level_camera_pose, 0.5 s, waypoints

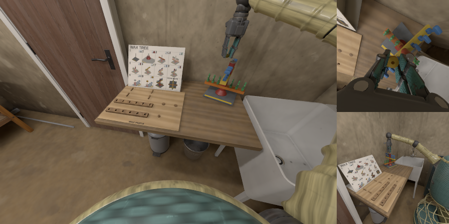R 333 197 685, -1 100 0, 100 1 -9, 24. Base. Camera 477, 0 69 72, 100 0 0
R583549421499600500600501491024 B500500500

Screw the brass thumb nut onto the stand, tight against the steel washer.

R596550422500600500598500517000
